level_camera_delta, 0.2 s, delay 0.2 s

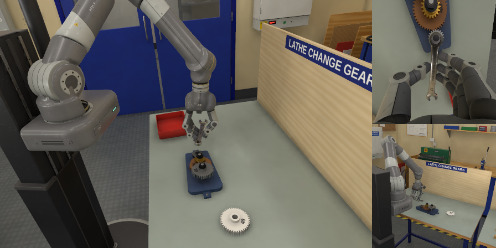R 10 531 822, -7 100 -6, -99 -6 15, 11, tips 0 -19 176, 30 16 177, 0 16 177, -30 15 178. Base. Camera 619, -4 51 86, 100 9 0

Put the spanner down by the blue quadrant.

R498523501487505500489t500518492i500491496m500489496r500488495
